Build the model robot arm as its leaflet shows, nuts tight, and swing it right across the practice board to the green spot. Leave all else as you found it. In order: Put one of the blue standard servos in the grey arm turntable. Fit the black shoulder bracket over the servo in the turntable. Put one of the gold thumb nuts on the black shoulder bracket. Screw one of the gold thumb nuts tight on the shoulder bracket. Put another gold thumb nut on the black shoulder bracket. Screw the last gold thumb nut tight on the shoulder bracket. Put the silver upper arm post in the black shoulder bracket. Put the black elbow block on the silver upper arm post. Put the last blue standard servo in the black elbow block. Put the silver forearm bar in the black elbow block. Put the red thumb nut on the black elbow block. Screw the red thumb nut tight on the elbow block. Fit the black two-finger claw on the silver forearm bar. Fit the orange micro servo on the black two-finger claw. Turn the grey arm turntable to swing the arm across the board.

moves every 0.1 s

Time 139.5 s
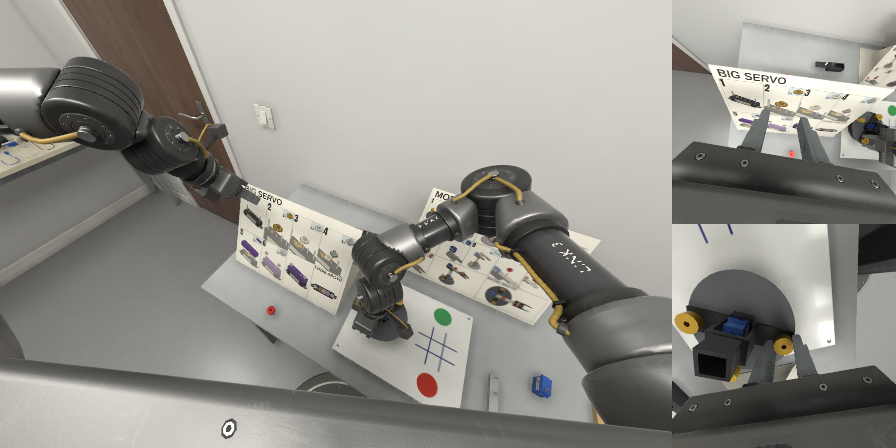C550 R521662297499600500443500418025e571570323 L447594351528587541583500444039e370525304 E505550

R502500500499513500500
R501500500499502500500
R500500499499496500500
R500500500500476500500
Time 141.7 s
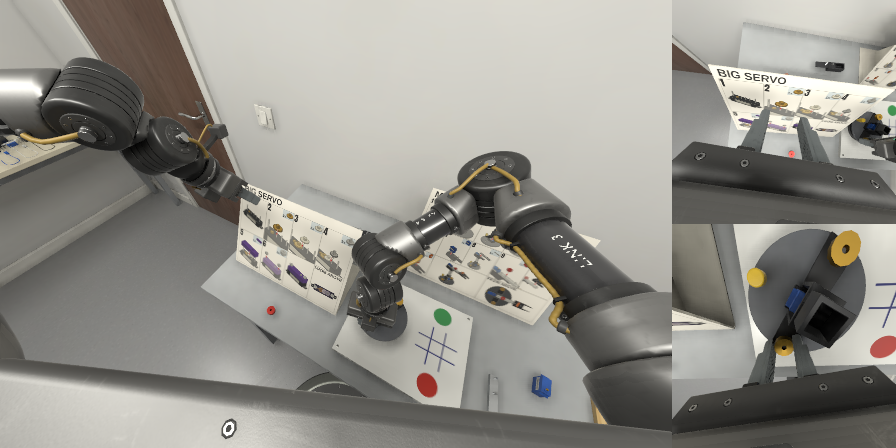C550 R521662297499600499593500465024e568564325 L447595351528587541583500444039e370525304 E505550

R501500500499533500500
R500500500499525500500e501500500
R500500500500522499500
R500500500500521499500
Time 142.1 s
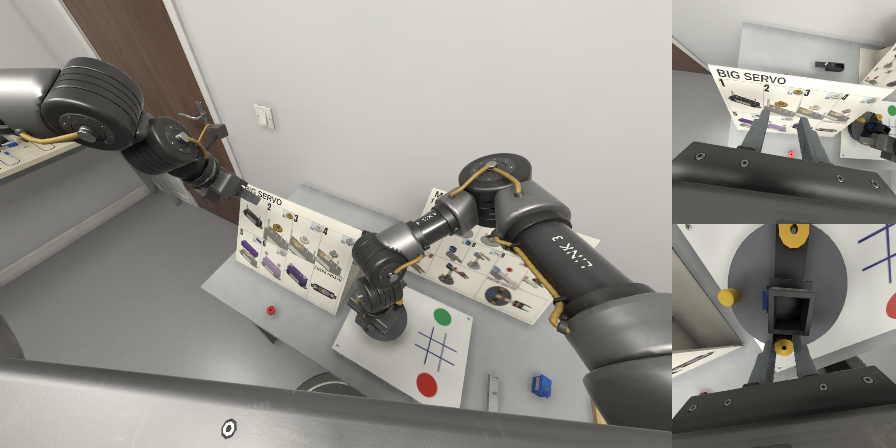C550 R521662297499600499576500435024e569565325 L447595351528587541583500444039e370525304 E505550

R500500500500521499500
R500500500500522500500
R500500500499521500500
R500500500499521500500
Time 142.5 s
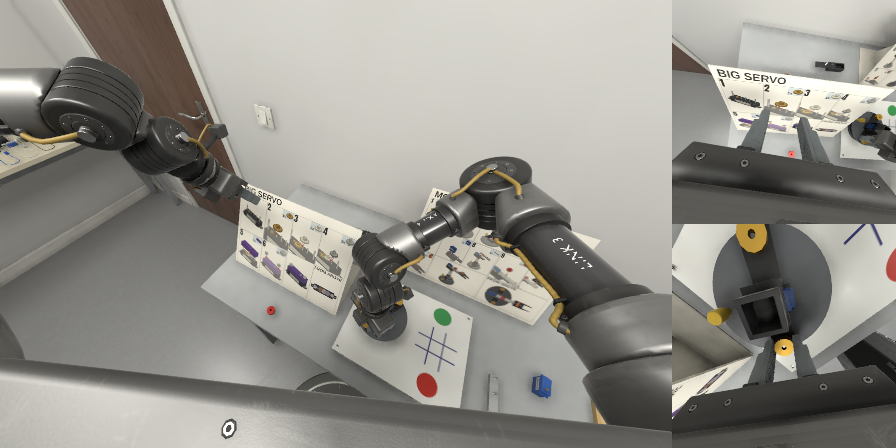C550 R521662297499600499552500415024e570566324 L447595351528587541583500444039e370525304 E505550

R500500500500521500500
R500500500500520499500
R500500500500515500500
R500500500500511500500
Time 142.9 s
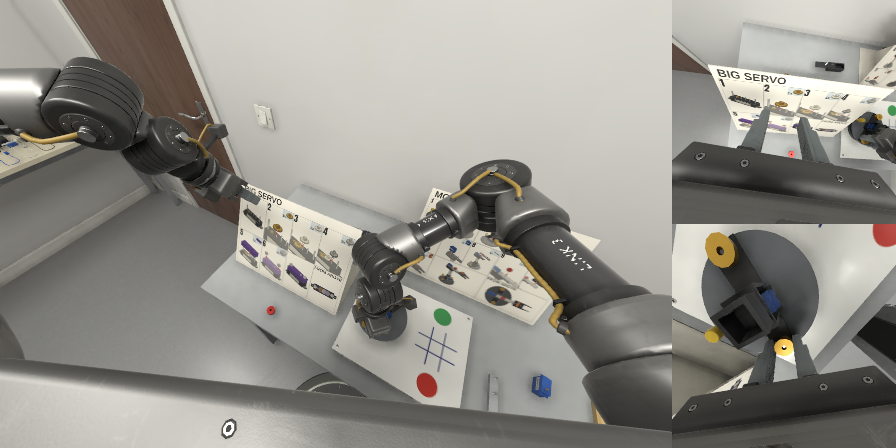C550 R521662297499600500526500403024e570567324 L447595351528587541583500444039e370525304 E505550

R500500500500508500500
R500500500499507500500
R500500500499507500500e499498500
R500500500500508500500
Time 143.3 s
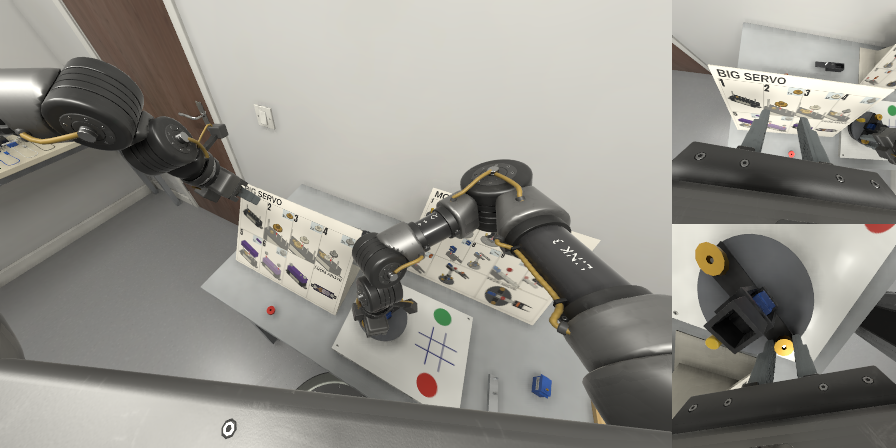C550 R521662297499600499517499401024e570567324 L447595351528587541583500444039e370525304 E505550

R500500500500500500500
hold
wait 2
R500500500500499500500
hold
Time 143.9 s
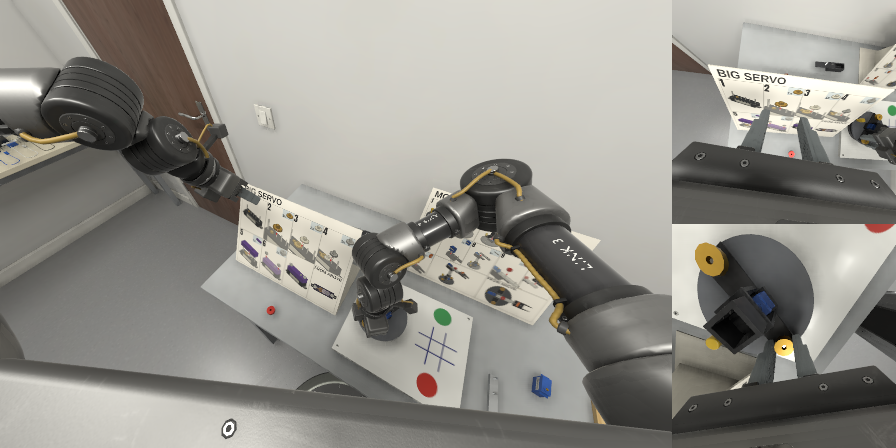C550 R521662297499600499517499401024e570567324 L447594351528587541583500444039e370525304 E505550

R500500500500502500500
R500500500500506500500
R500500500500509500500
R500500500500510500500
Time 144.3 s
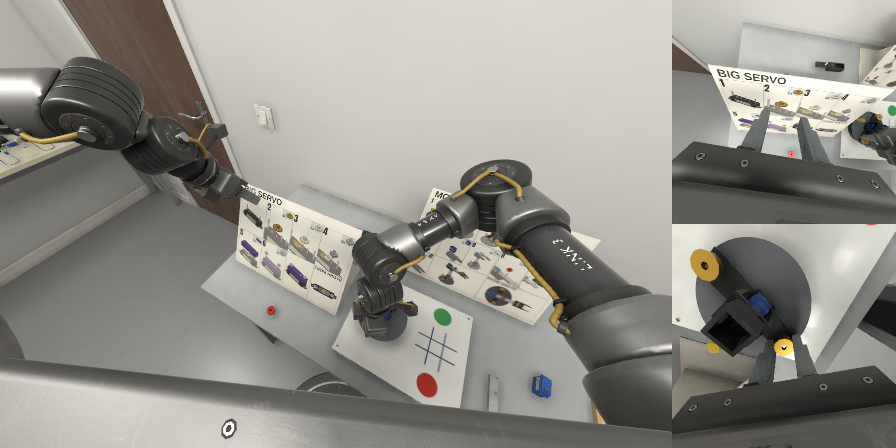C550 R521662297499600499508500400024e570567324 L447594351528587541583500444039e370525304 E505550

R500500500499508500500
hold
hold
R500500500500501500510
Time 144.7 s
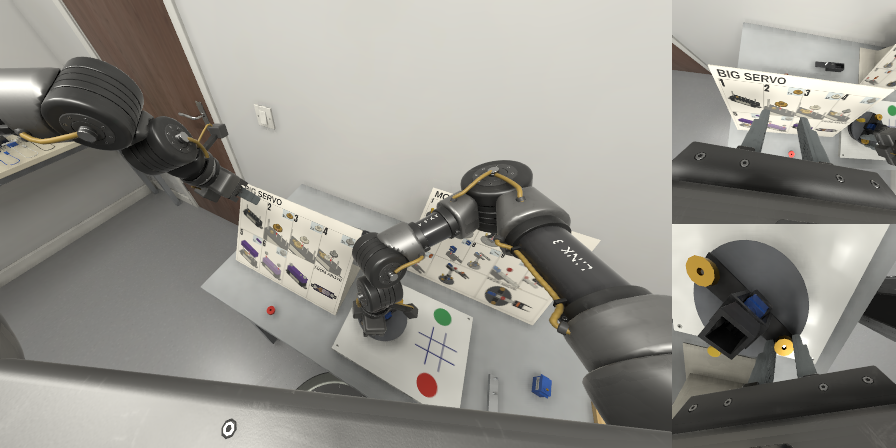C550 R521662297499600499504499400024e570568324 L447594351528587541583500444039e370525304 E505550

hold
hold
hold
hold
hold
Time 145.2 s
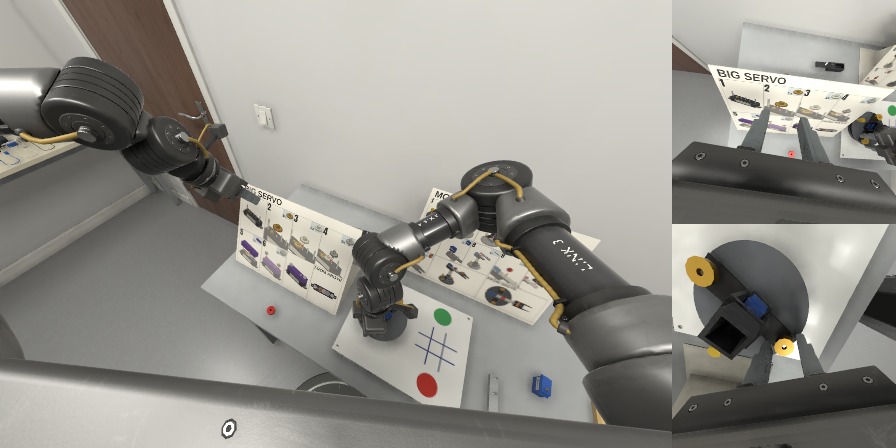C550 R521662297499600499503499400034e570568324 L447594351528587541583500444039e370525304 E505550

R501486503501496499500
R502472507501492498500e492468504
R503468511502488496500e487455505
R504472514503485494500e485458504
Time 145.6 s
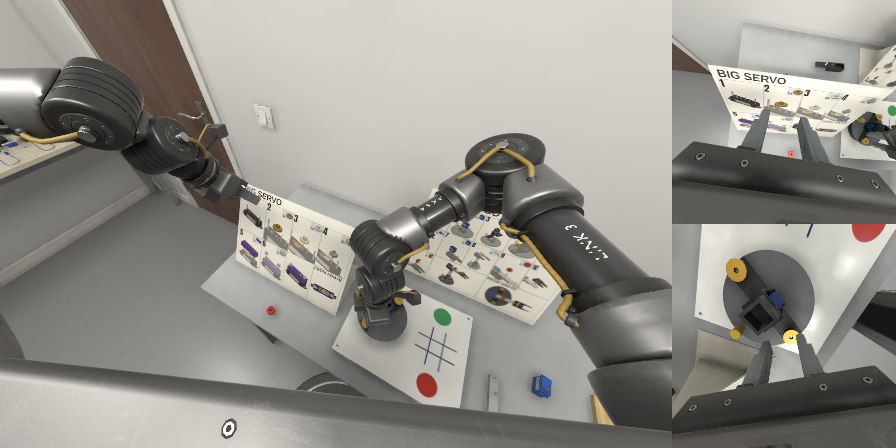C550 R522652301503600502516501401034e568557325 L447595351528587541583500444039e370525304 E505550

R505475516503483494500e486466500
R506479516503483494500
R506481517504483493500e485470498
R506484516504483493500e481468496
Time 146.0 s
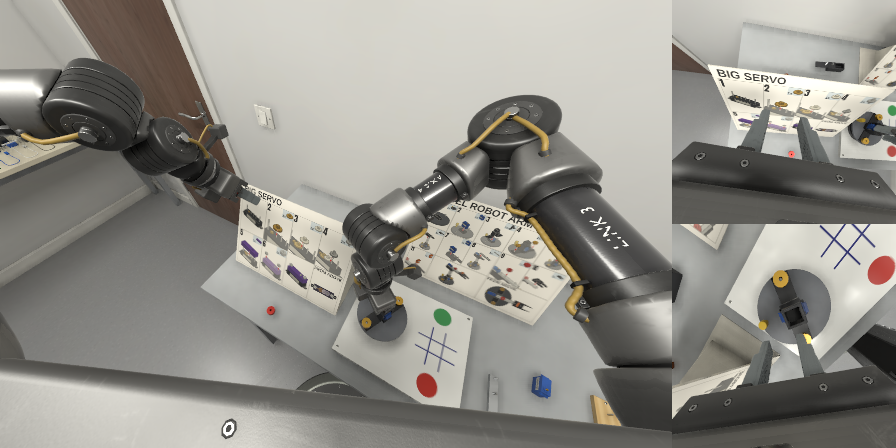C550 R524643308511599509540504409034e562543325 L447595351528587541583500444039e370525304 E505550

R506485516505483493500e484472496
R506486516505484493500e490480497
R507488517505484493500e491485497
R507490517505484494500
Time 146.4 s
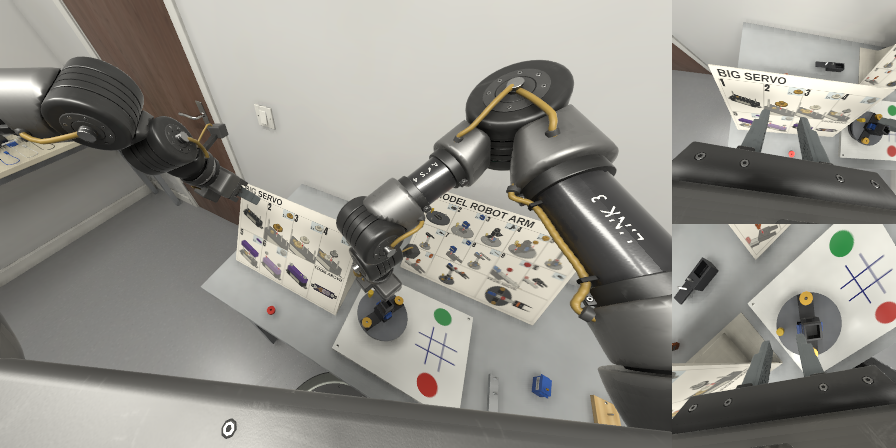C550 R527637315517597519562505421034e557534324 L447594351528587541583500444039e370525304 E505550

R507491517505483494500
R508491518505483494500
R508491518506483494500
R508491518506483494500
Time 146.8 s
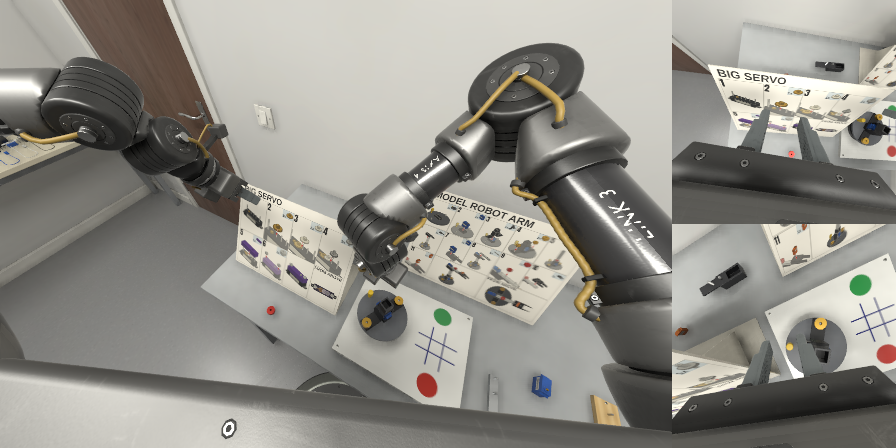C550 R530634322519593531580504439034e556530323 L447595351528587541583500444039e370525304 E505550

R509492518505483494500
R510492519505483495500
R511491520505483496500
R512490522506484496500
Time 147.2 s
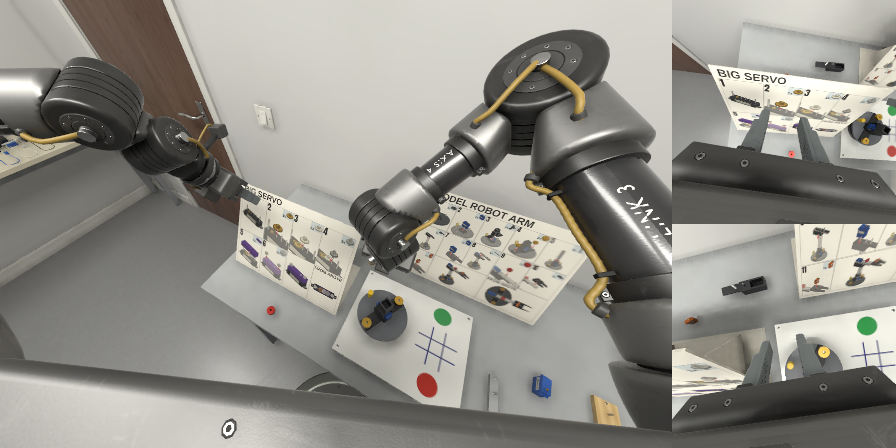C550 R534630331516589542592501461034e560527322 L447595351528587541583500444039e370525304 E505550

R513490522505486497500
R513491522503488497500e525492498
R509494514502493498500
hold
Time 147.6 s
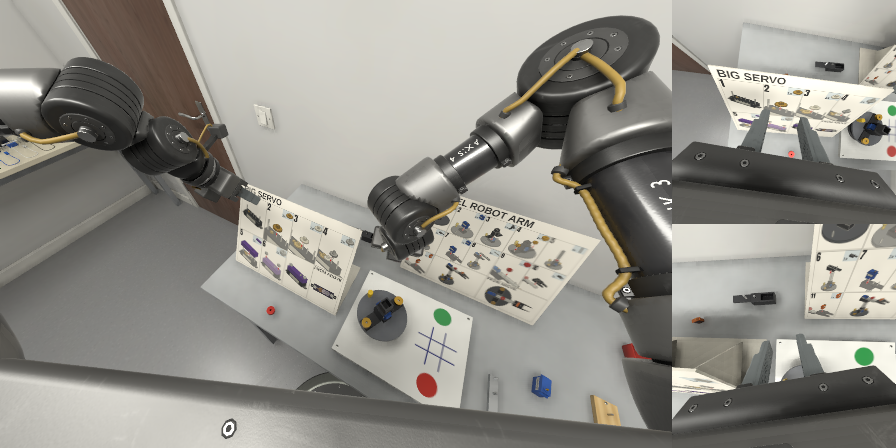C550 R538627338513587548597499475034e568524322 L447595351528587541583500444039e370525304 E505550

hold
hold
hold
B500500499
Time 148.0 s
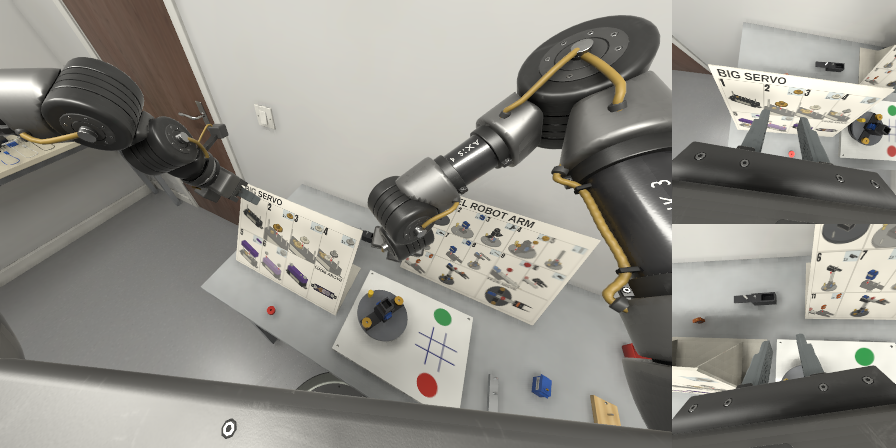C550 R538627338513586549597499475034e568524322 L447595351528587541583500444039e370525304 E505550

B500500492
B500500481
B500500476
B500500484
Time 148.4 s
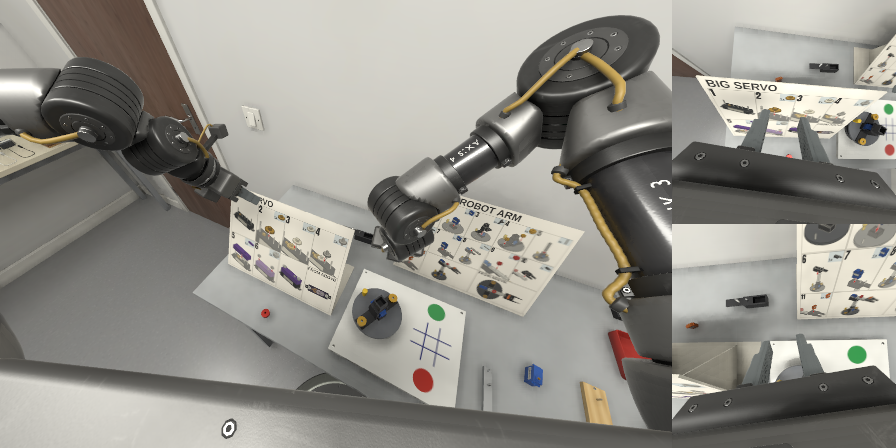C550 R538627338513586549597500475034e567524322 L447595351528587541583500444039e370525303 E505550

B499500490
B497500487
B495500475
L501499499 B493500463
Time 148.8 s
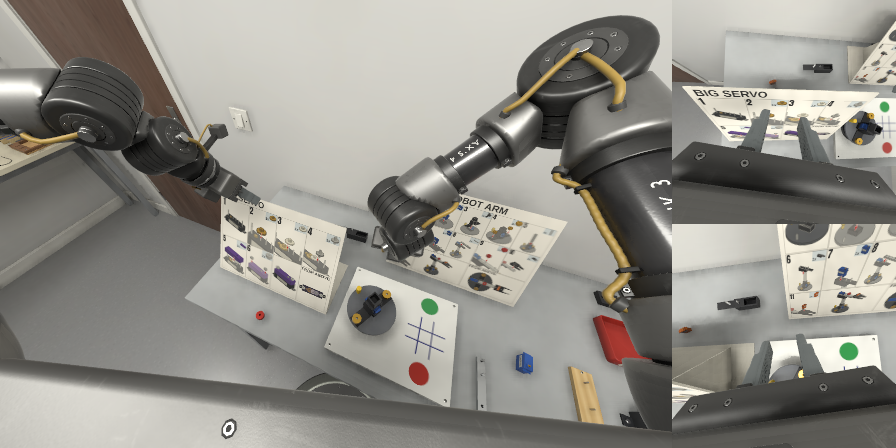C550 R539627338513586549597499475034e569524322 L447595351528587541583500444039e371525304 E505550

R503500499 B491500451
B490501443
R503500500 L502500500 B488501434
B487501428
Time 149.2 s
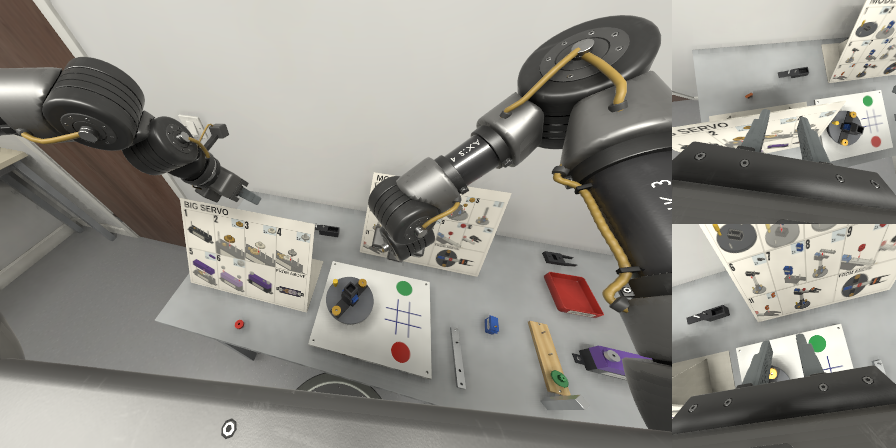C550 R539627338513586549597500475034e565524324 L447595351528587541583500444039e368525301 E505550

L500500499 B486501424
B485501422
R501500499 B484501420
B485501421
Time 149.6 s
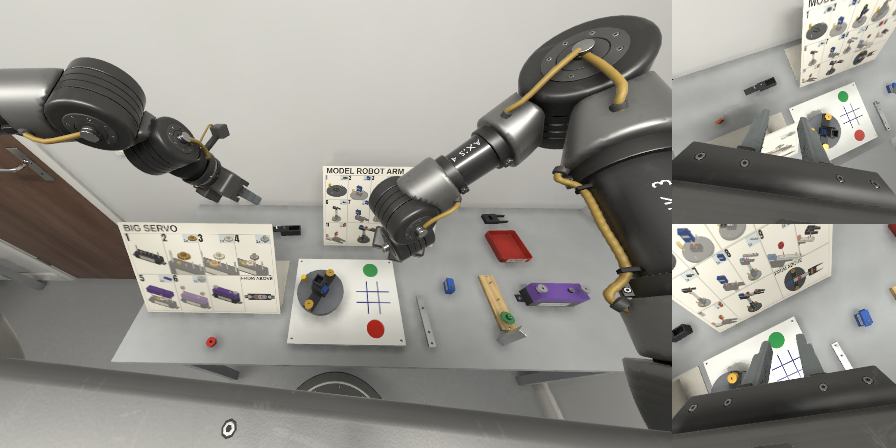C550 R539627338513586549597500475034e565524324 L447595351528587541583500444039e368525301 E505550

B486501423
B487501428
B488501434
B489501442
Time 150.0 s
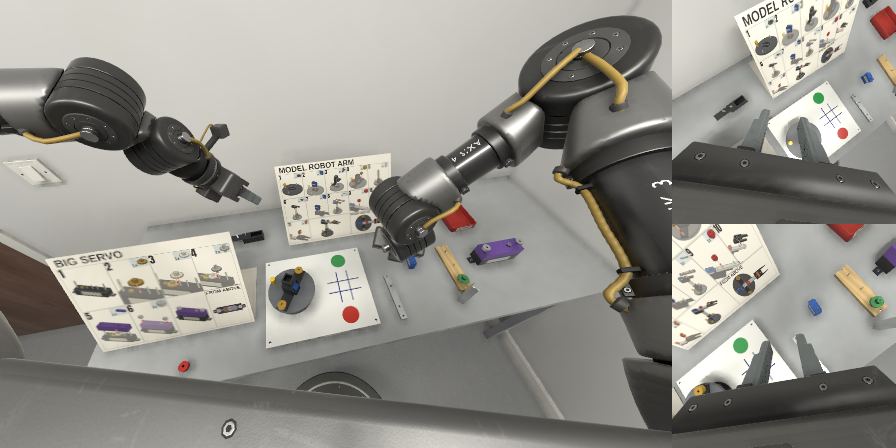C550 R539627338513586549597500475034e566524324 L447595351528587541583500444039e369525302 E505550

R499500500 B491501452
B492500462
R498499500 L498500500 B495500473
B497500485
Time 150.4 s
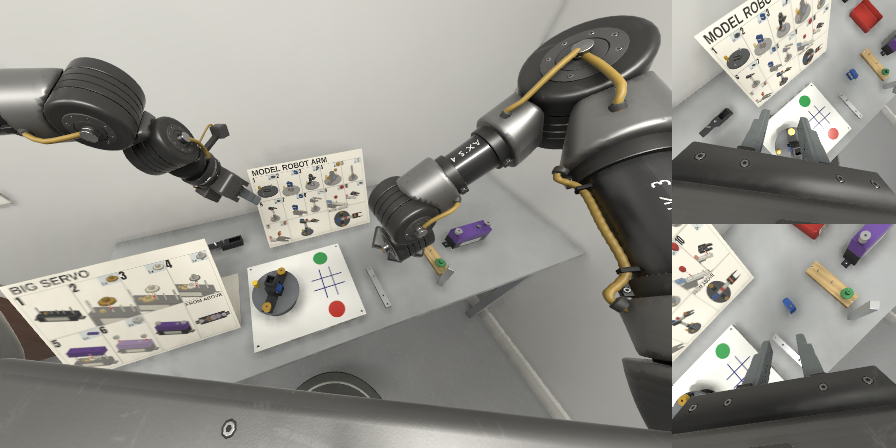C550 R538627338513586549597500475034e567524322 L447595352528587541583500444039e370525304 E505550

R498500501 L497500500
L498500500
hold
hold
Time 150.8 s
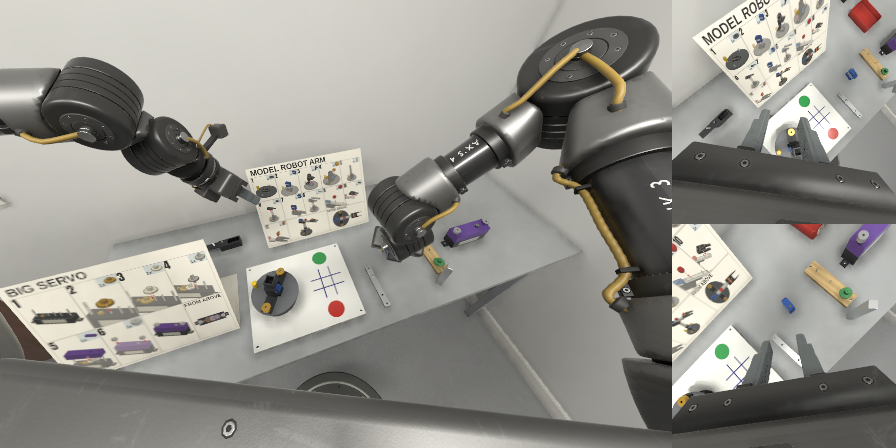C550 R538627338513586549597499475034e568524322 L447595351528587541583500444039e371525304 E505550

hold
R518505498500503500500 L502493516
R536511497500505500504 L502486533
R549517497500508501500 L504482545
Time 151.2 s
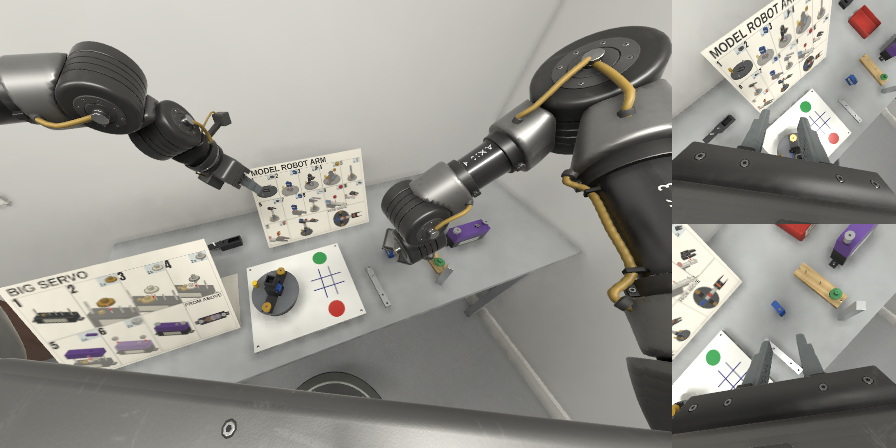C550 R548630337515586548595500470038e575526322 L448591360528587541583500444039e373525306 E505550

R553521497500509501507 L507482548
R553521496499510500500e542516495 L507483548e523491516
R553520495499511500500e543515492 L505483547e524490515
R551518496499511501500e553520486 L503486539
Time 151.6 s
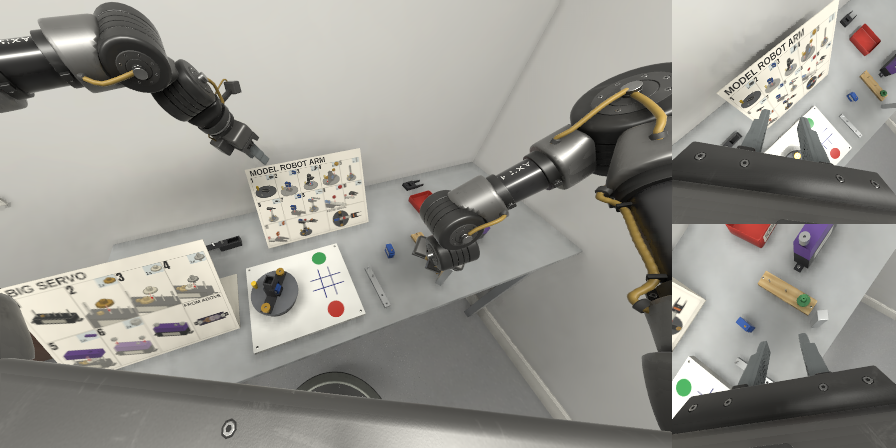C550 R567638336521587545590500457041e592533320 L449585378528587541583500444039e381521312 E505550

R549518497499510501500e556525482 L502490529
R542518499499507500500e549526481 L502494516
R532518499499504500500e540527482 L501497506
R517514500500502500500e524521488
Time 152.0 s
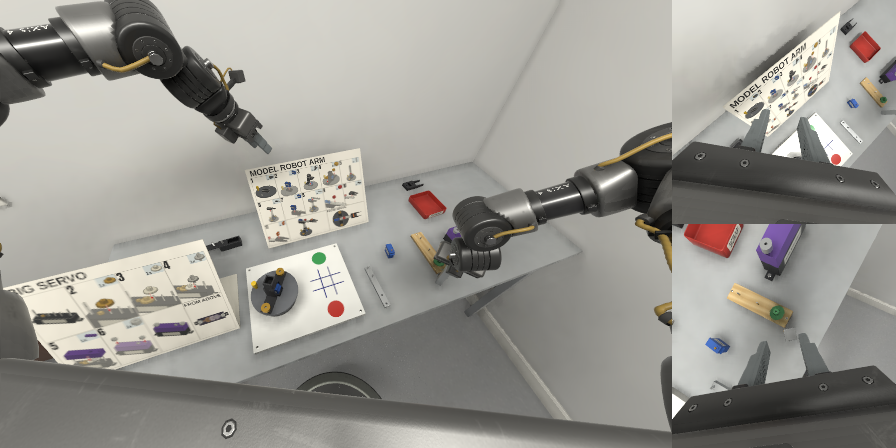C550 R585646335525588541585500448041e613544312 L450582386528587541582500443039e385520315 E505550

R506509501e510514496
R500506502e502507500
R499504501
R500502501
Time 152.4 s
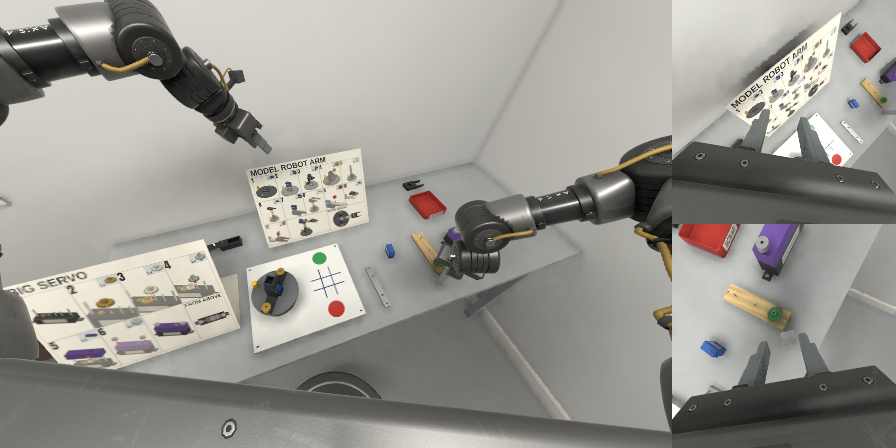C550 R587649336525588541585500447041e616548311 L450582386528587541583500444039e386520315 E505550

hold
hold
hold
hold
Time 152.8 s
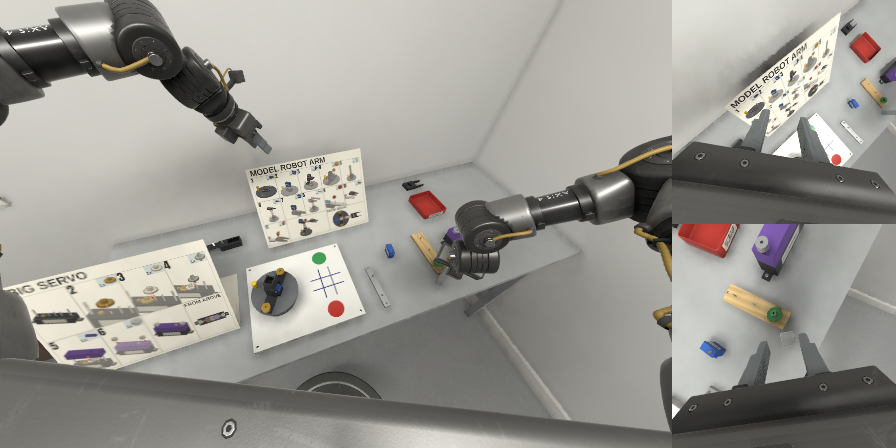C550 R587649336525588541585500447041e616548311 L450582386528587541583500444039e386520315 E505550

hold
R503504500
R506508500
R506511500500501500500
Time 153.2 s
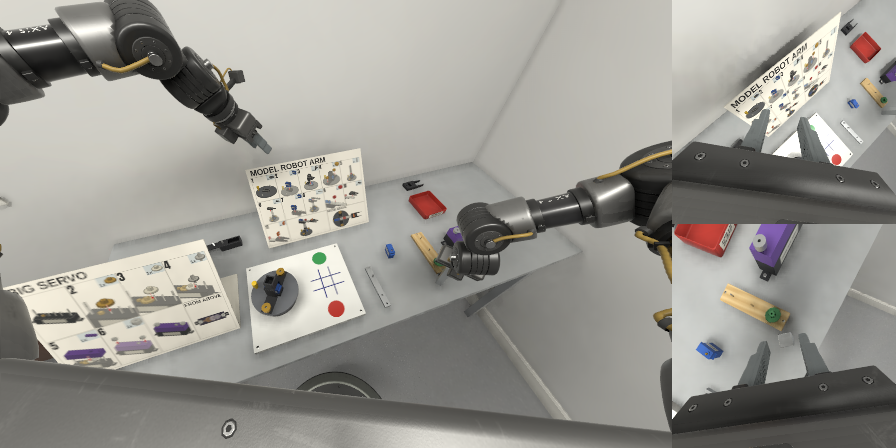C550 R588651336525588541585500447041e617549310 L450582386528587541583500444039e386520315 E505550

R503511501e506514497
R501511502e507517496
R502510502e507515495
R502510502
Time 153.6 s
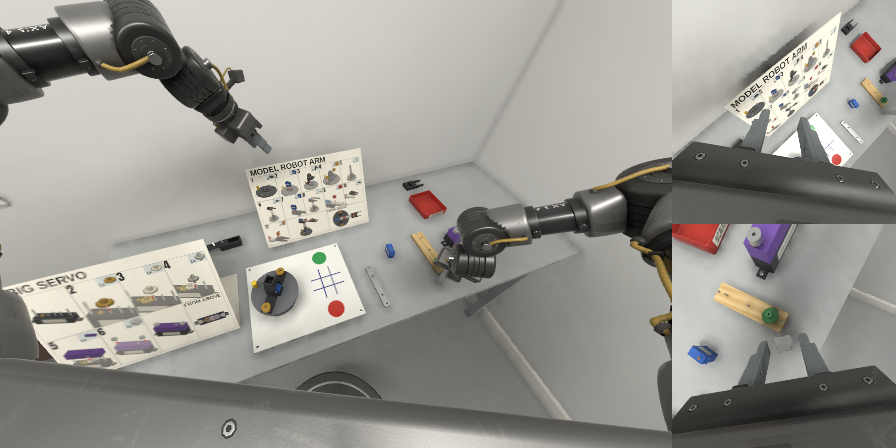C550 R589656337526588541585500447041e619555309 L450582386528587541583500444039e386520315 E505550

R501510502
R501510502
R501508502e504511496
Re505509496
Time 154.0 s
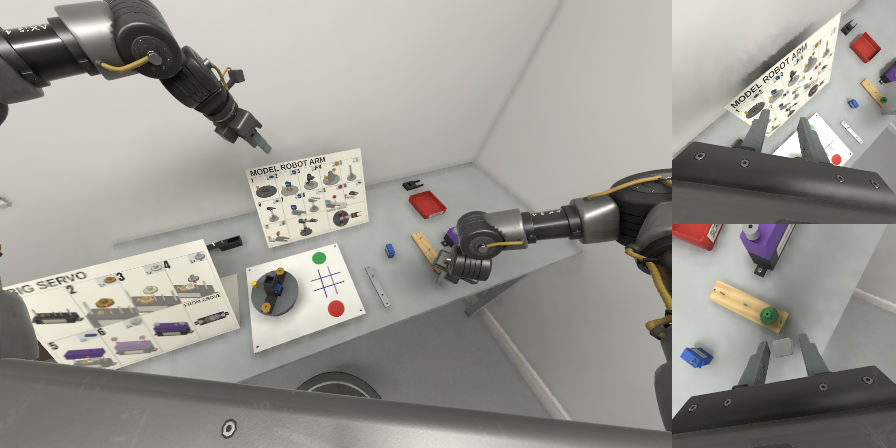C550 R590659338526588541585500447041e620559308 L450582386528587541583500444039e386520315 E505550

hold
hold
R500500499500500500460
hold
hold
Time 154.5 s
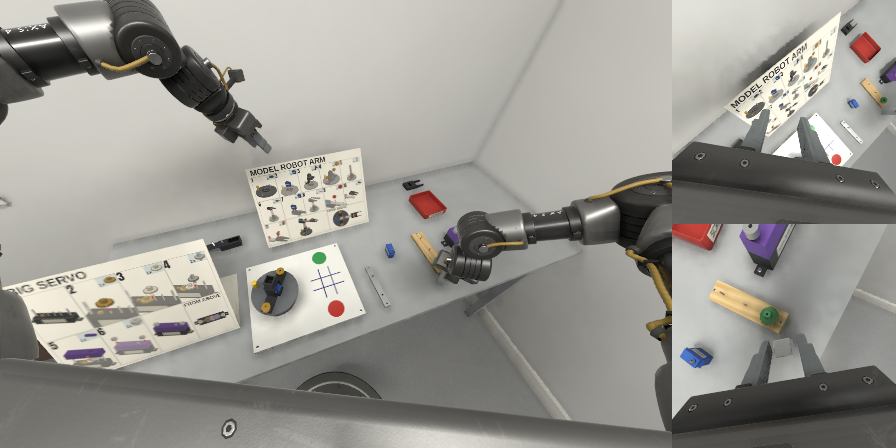C550 R589659338526588541585500447036e621560307 L450582386528587541583500444039e386520315 E505550

hold
hold
hold
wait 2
R498488500500499500500
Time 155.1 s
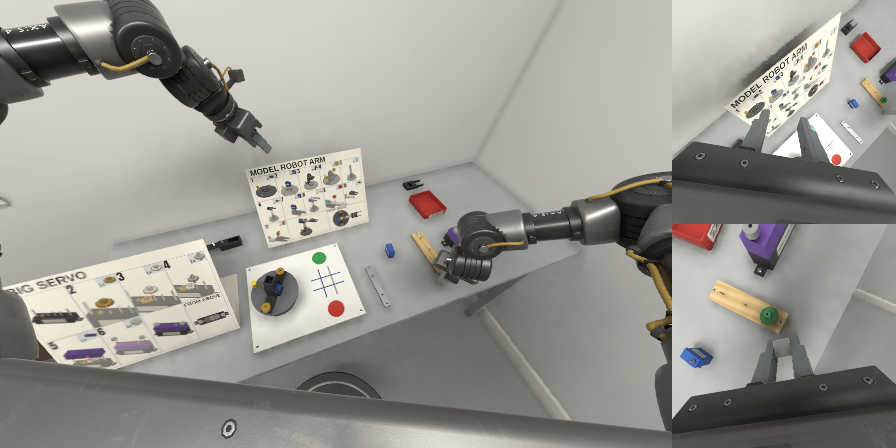C550 R589659338526588541585500447019e621560307 L450582386528587541583500444039e386520315 E505550

R493476500500497500500
R476476500500491500500
R459483499501485499500
R449486499501482499500e467493521
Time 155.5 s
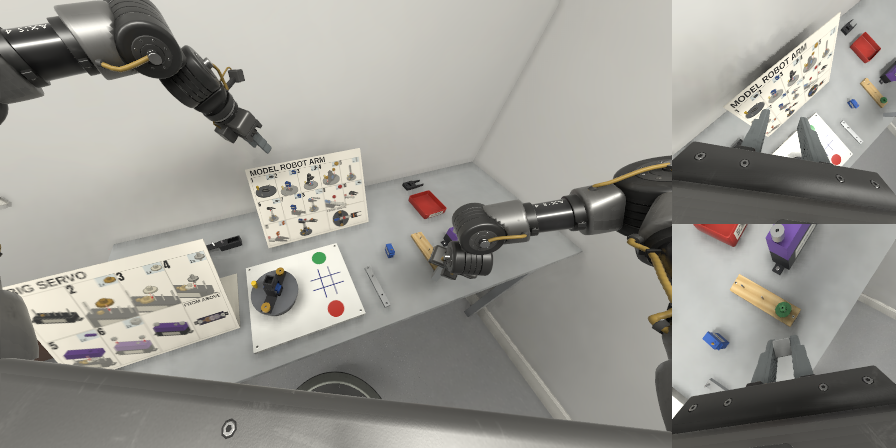C550 R580651338520587544591500458019e616555311 L450581386528587541583500444039e386520315 E505550

R449486498501482500500e468491519
R451486498501481500500e470490516
R453486498501481500500e472492513
R453486497500481500500
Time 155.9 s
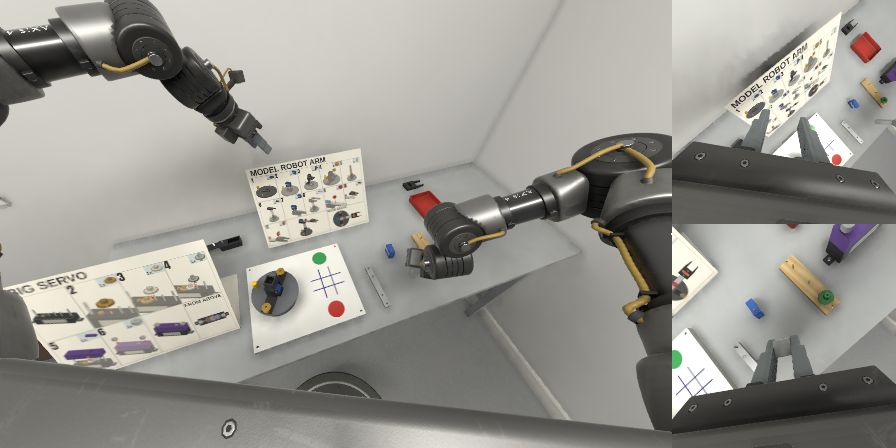C550 R559645337508587549599500484019e603551318 L450582386528587541583500444039e386520315 E505550

R454486497500481500500
R453485497500481500500
R454485497500481500500
R455485496501481501500
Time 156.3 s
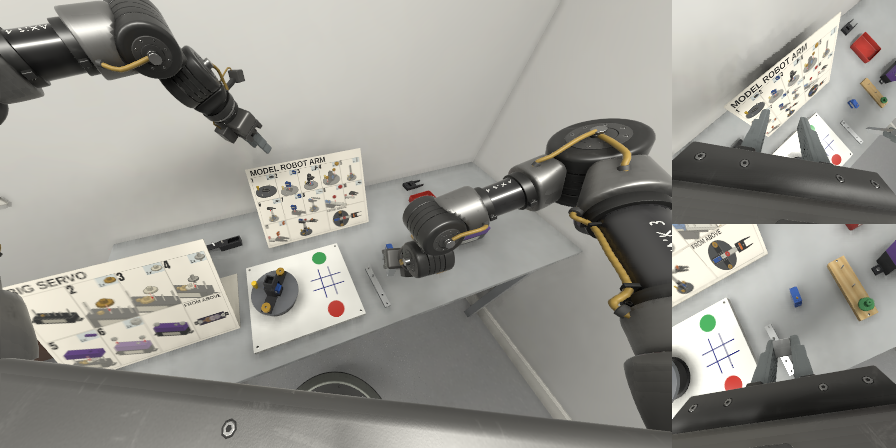C550 R542640335496587550600500508019e593548322 L450582386528587541583500444039e386520315 E505550

R455485495501481501500
R457486495500481500500e481492505
R455486495500481500500e480491504
R456486495500481500500
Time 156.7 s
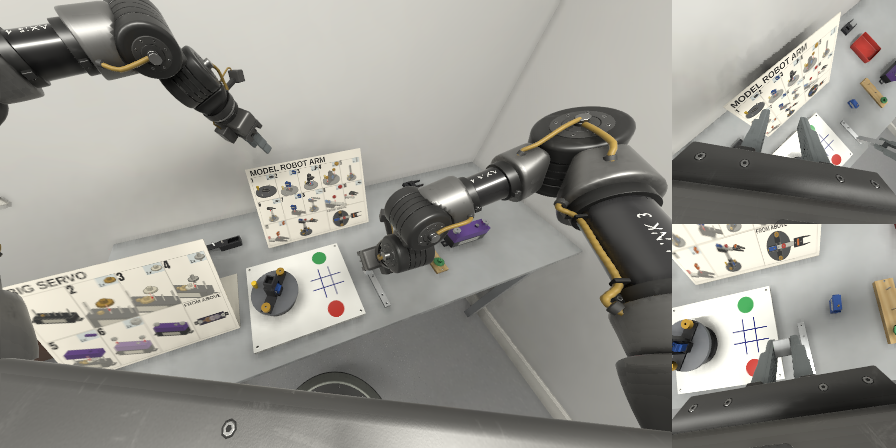C550 R523634334483586547593499536019e584545324 L450582386528587541583500444039e386520315 E505550

R456485495500481500500
R456486495500481500500 L500500500
R456487494500481500500
R456487493500481500500
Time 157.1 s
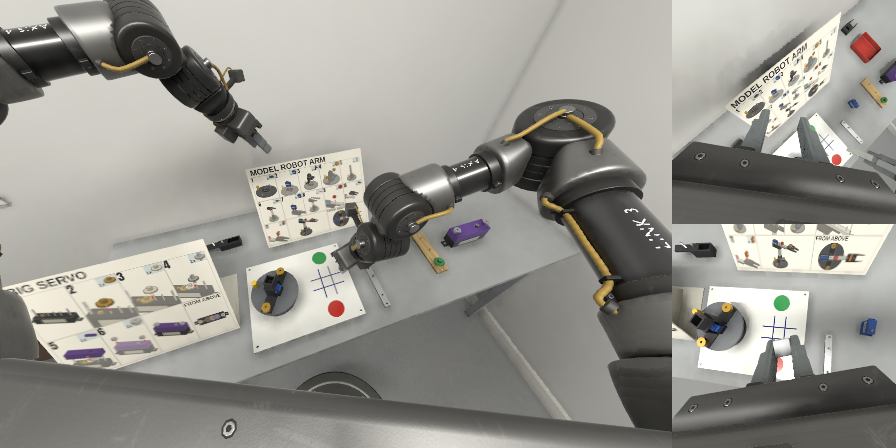C550 R502627331469587540578499563019e576544325 L450582386528587541583500444039e386520315 E505550

R456487493500481500500
R454487492499481500500e477495501
R455488492499481500500e475493500
R455489492500481500500
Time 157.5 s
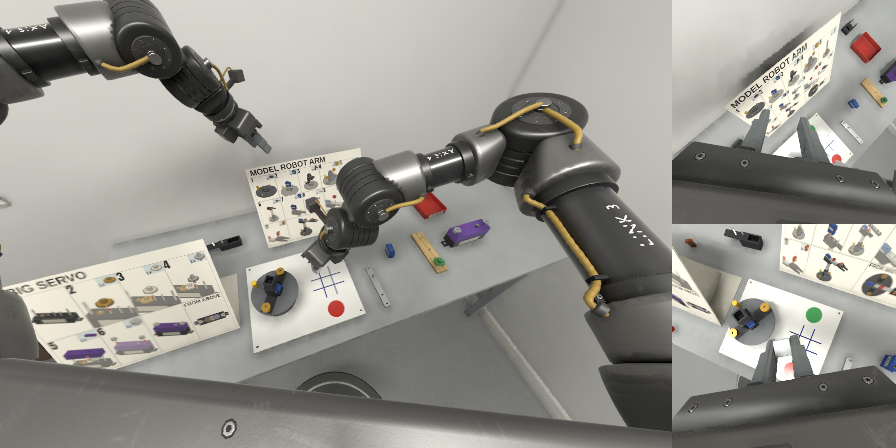C550 R485622328461587530560499580019e566542325 L450582386528587541583500444039e386520315 E505550

R454490492500481500500
R453491491500481500500
R453493490499482500500
R454495490499483500500
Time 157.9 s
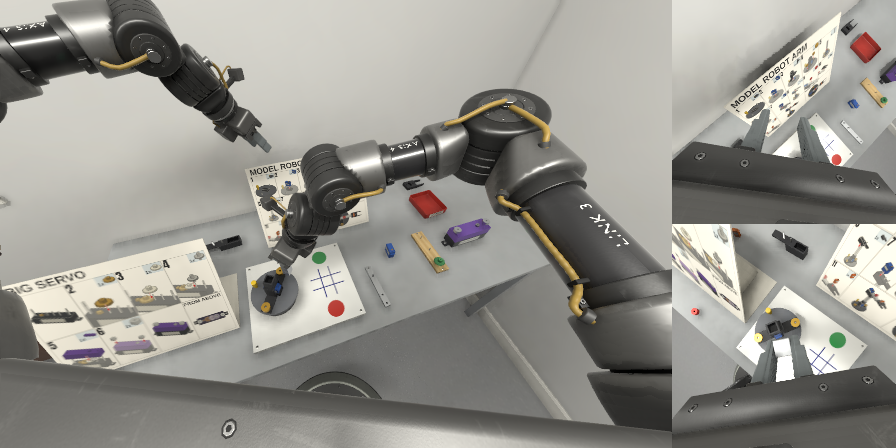C550 R465618324455588518536499593019e553541324 L450581386528587541583500444039e386520315 E505550

R460500492500485500500
R474507495500490500500
R490512498
R500510499
